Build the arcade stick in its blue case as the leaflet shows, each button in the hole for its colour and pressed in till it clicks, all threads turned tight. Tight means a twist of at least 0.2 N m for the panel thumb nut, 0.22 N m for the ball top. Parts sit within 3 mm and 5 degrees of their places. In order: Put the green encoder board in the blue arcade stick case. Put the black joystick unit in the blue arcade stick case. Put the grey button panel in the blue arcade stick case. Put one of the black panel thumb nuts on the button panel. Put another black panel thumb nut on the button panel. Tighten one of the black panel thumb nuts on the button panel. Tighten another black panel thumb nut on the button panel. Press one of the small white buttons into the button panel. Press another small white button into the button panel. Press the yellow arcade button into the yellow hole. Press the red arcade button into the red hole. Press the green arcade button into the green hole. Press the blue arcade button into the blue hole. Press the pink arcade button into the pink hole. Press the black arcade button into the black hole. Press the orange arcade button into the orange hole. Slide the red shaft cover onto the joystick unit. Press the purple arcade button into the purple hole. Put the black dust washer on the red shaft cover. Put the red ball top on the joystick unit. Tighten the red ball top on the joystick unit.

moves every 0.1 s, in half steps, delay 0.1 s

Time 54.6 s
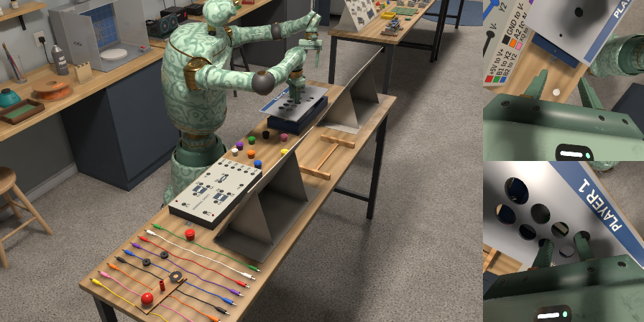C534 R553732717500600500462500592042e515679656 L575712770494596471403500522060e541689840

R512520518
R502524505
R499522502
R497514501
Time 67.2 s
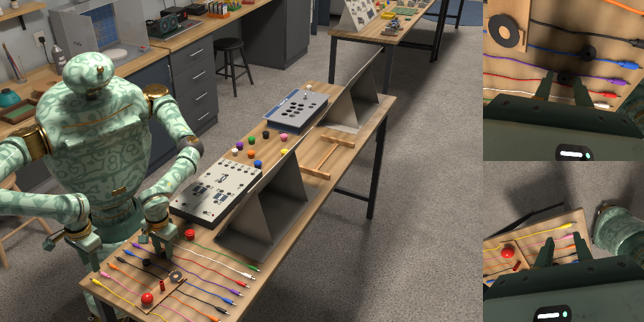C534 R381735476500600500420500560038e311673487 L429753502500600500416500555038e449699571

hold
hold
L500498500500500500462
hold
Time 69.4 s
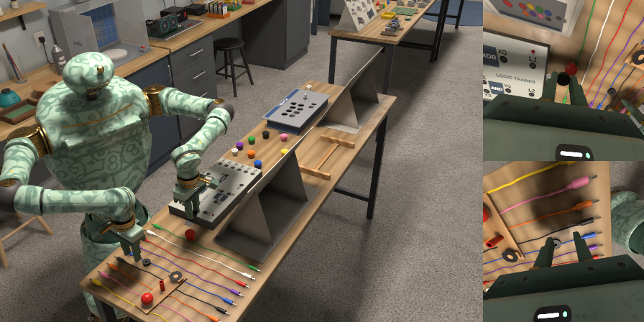C534 R406745494499600500420500560038e335679489 L453732527500600500455500411023e476677594

L523482524500454500500
R499498502 L507492509
hold
hold
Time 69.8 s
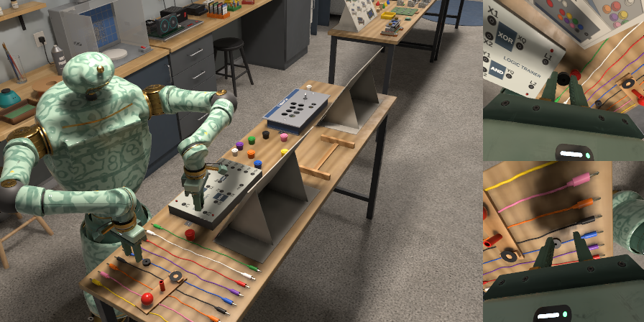C534 R407745494500600500420500560038e336679489 L457729531500600500481500402023e479672600

hold
R518490503
R535484505
R538494507
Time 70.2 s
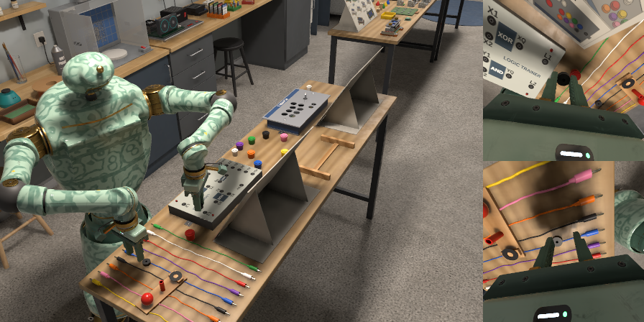C534 R409744494500600500420500560038e337679490 L457729531500600500481500402023e479672600

R532508506
R518510503
hold
hold
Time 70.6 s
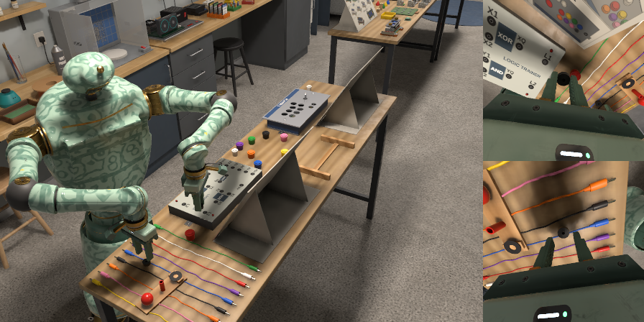C534 R415745495500600500420500560038e344680492 L457729531500600500481500402023e479672600

hold
hold
R500516500
R497534501
R497538501
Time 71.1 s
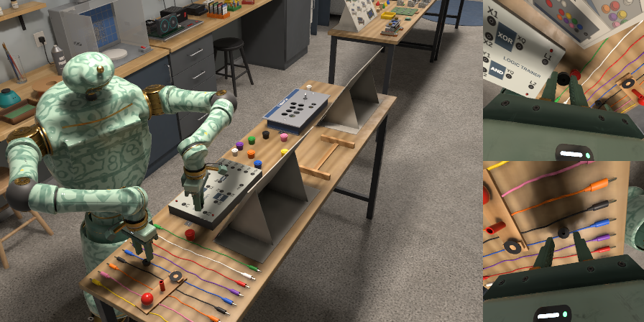C534 R415746495500600500420500560038e344680492 L457729531500600500481500402023e479672600

R500528500
R500516500
hold
hold
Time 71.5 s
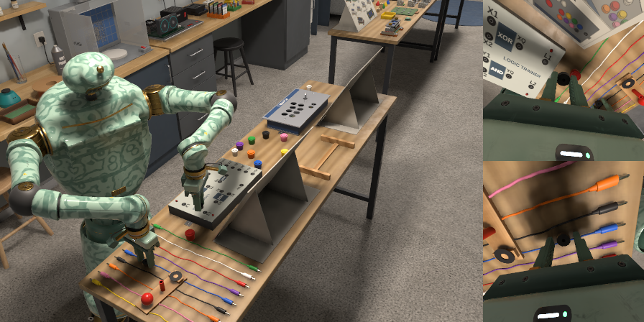C534 R415753495500600500420500560038e344684492 L457729531500600500481500402023e479672600

R499498502500500500462
hold
hold
hold
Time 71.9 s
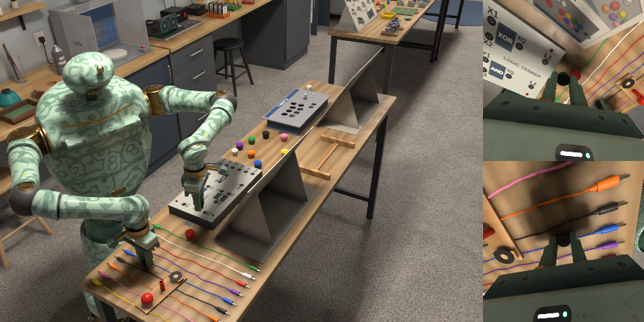C534 R415753495500600500420500560025e344684492 L457729531500600500481500402023e479672600

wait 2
R491480501500498500500
R485460500500490500500
R477452497500462500500
R471456497500434500500
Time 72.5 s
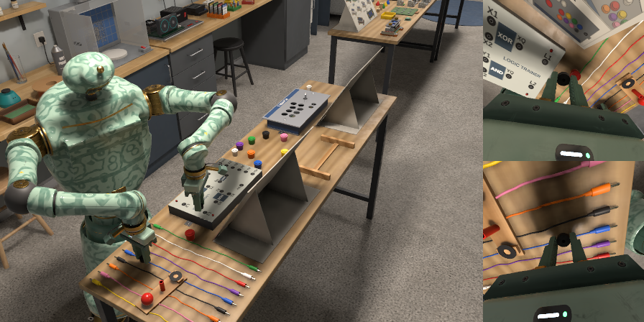C534 R413748495500600500416500554025e342682492 L457729531500600500481500402023e479672600

R465454497500420500500
R460450497500418500500
R458448496499418502500
R457450496499418502500
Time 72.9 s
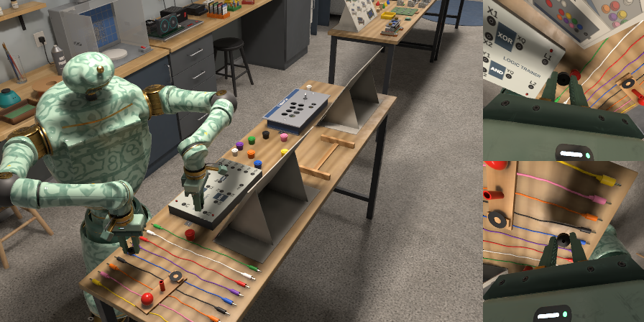C534 R405738494501600500400501498025e335673490 L457729531500600500481500402023e479672600

R458454496501422503500
R465458497501432503500
R479474498499460502500
hold
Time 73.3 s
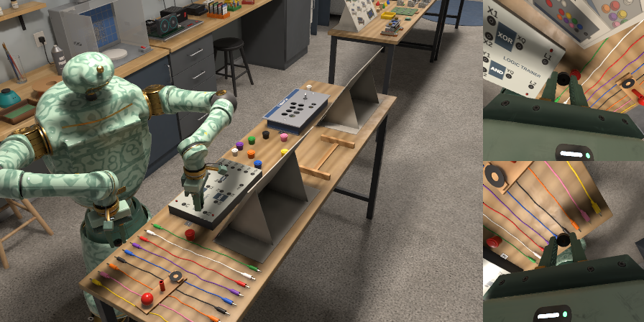C534 R397729493500600500415500448025e326666490 L457729531500600500481500402023e479672600

R499498502500498500500
hold
hold
B498505501
B495513503
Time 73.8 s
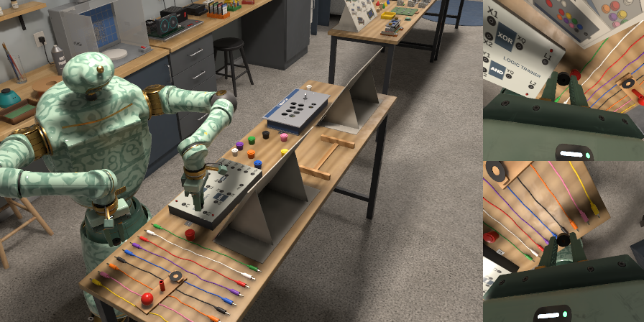C534 R397728493500600500416500446025e326665490 L457729531500600500481500402023e479672600

B493522506
B490530509
R501498503 B486538510
B484544511
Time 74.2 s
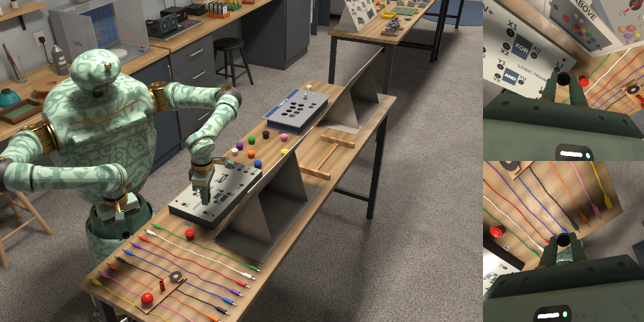C534 R404728501500600500417500444025e333665497 L464729540500600500482500402023e484672610

B483549513
B482552514
B481553514
B481552513
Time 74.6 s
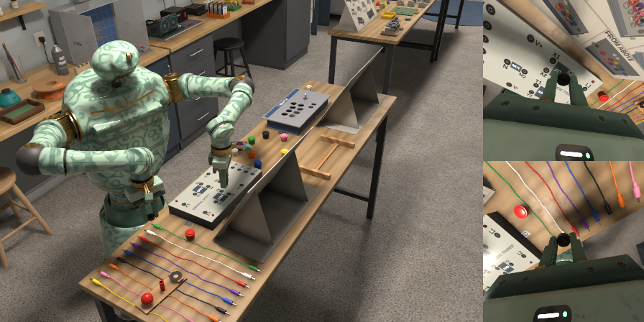C534 R420728522500600500419500441025e349665515 L479729563500600500486500401023e496672634

B482549513
B484546512
B486540511
B488533509
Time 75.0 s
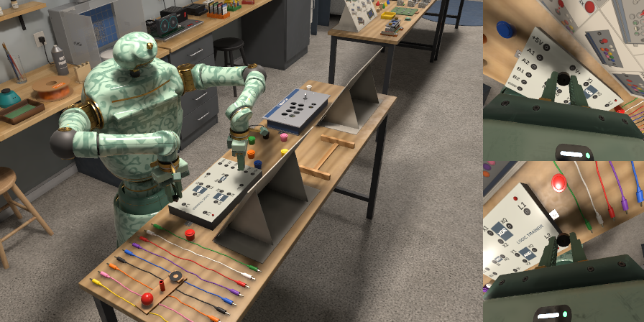C534 R436728544500600500421500438025e366665534 L493729588500600499490499401023e508672658

B491524506
B495515504
B498507502
B499507502
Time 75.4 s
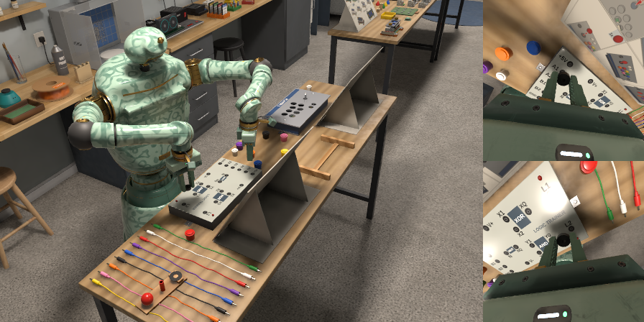C534 R444728556500600500423500437025e374665544 L500729600500600499492499400023e513672671

B497514503
B494524506
B492533509
B491541511
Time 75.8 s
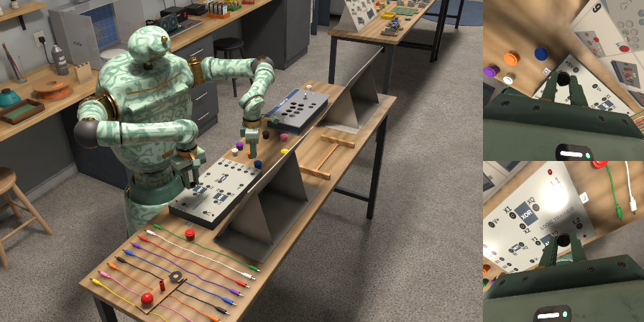C534 R449728561500600500423501436025e379665550 L504729606500600500493500400023e517672678

B489547512
B488552513
B487555514
B487555514
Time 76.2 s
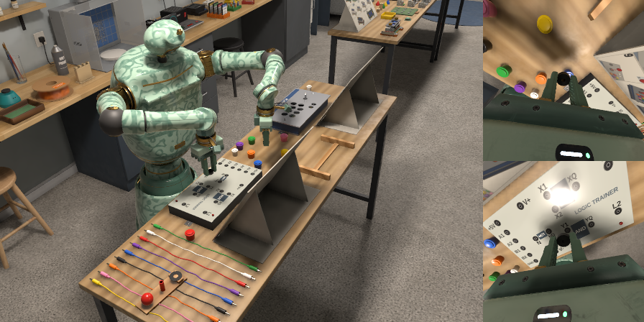C534 R464728581500600500426500433025e394665567 L518729628500600500496500400023e528672700

B487555514
B488552513
B489548512
B491541511
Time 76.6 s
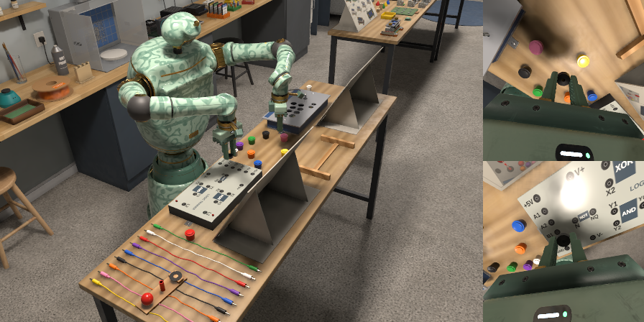C534 R481728605500600500428500430025e412665588 L533729654500600499500499400023e540672726

B492533509
B494524506
B497514503
B499507502
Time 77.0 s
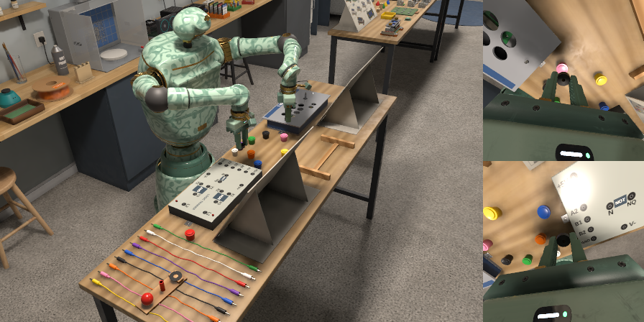C534 R491728621500600500430500428025e422665601 L542729671500600499503499400023e547672743

B499508502
B498517504
B497528506
B496538509
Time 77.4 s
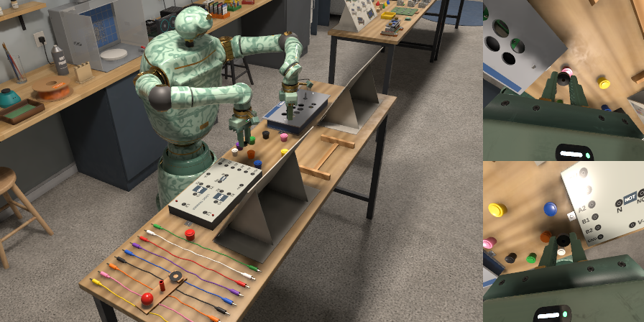C534 R494729625500600501431501428025e426665605 L544729676500600500504500400023e549672749

B495546511
B494552512
R499498502 B493556513
B493559514
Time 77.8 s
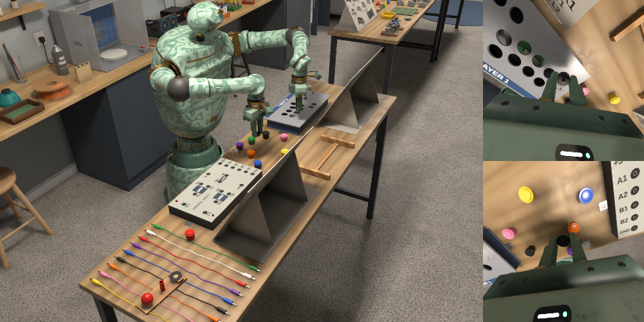C534 R508728644500600500433500426025e441665622 L557729696500600500507500400023e559672769

B493559514
B494556513
B494552512
B495546510
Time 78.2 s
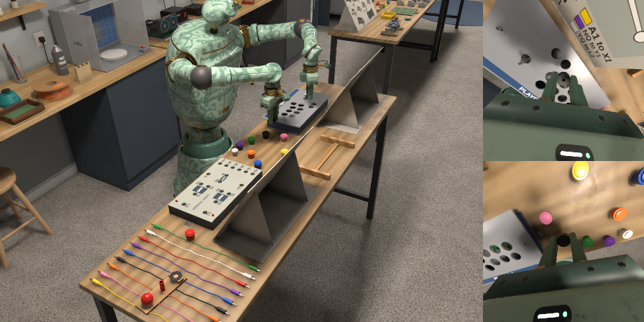C534 R526728669500600500436500423025e459665644 L572729724500600499511499401023e571672796

B496538509
B497528507
B498517504
B499507502
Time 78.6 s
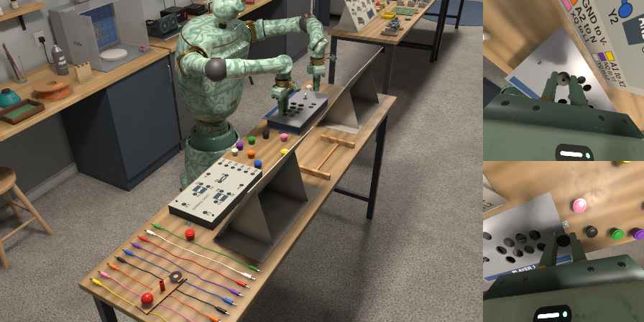C534 R537728686500600500438500421025e470665660 L581729742500600499514499401023e578672814

hold
hold
hold
R500500504 L498500506
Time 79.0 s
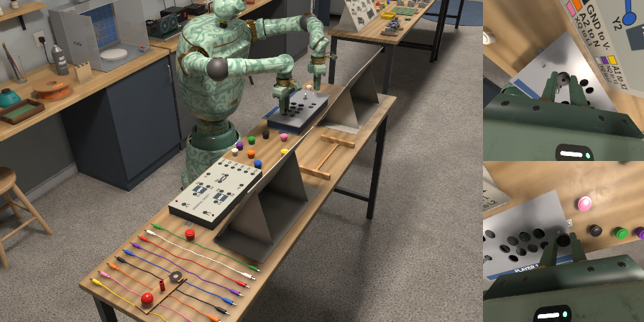C534 R537728688500600500439500421025e471665661 L582729744500600500514500401023e579672816

R500510511500498500500 L493504529
R502520516500496500500 L488510551
R502526516 L487522553
R503528510 L490532541
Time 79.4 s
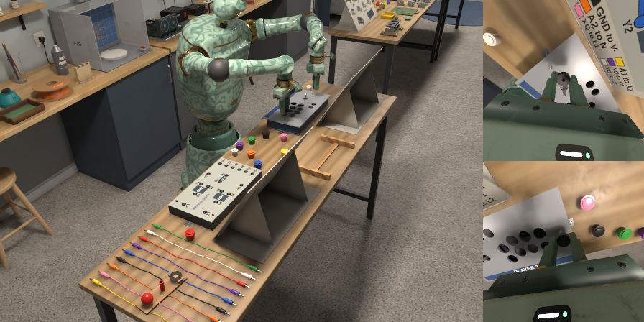C534 R538731690500600500440500420025e473666662 L581730749500600499514499401023e580672822

R499520502 L494524521502500501500
L497508507
hold
R499498502
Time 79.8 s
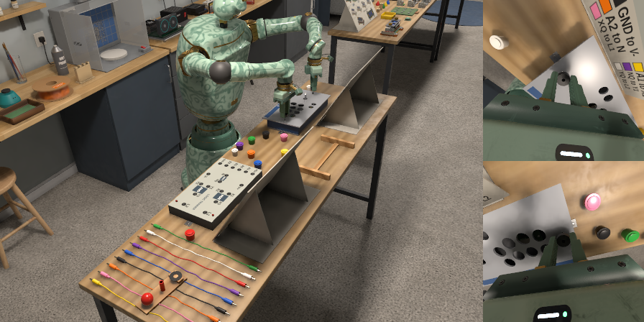C534 R538735691500600500440500420025e473668661 L580735755500600500514500401023e581674827

hold
hold
hold
R501504503 L497504501
